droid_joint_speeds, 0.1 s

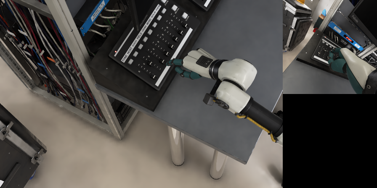R joints 27 18 86 11 -55 9, 634 -365 859, 32 -1 -95, 94 -15 32, 0, tips 33 78 94, 29 110 121, 5 41 64, -10 38 59, -22 37 55. Torso joints 316. Camera 358 150 2033, 28 -30 -91, -86 -50 -10

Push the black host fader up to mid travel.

[-0.06, 0.08, 0.26, 0.04, -0.20, 0.08, 1.00, 0.000, 0.000, 0.000, 0.000, 0.000, 0.000, 0.000, 0.000, 0.000, 0.000, 0.000, 0.000, 0.000, 0.000, 0.000, 0.000]
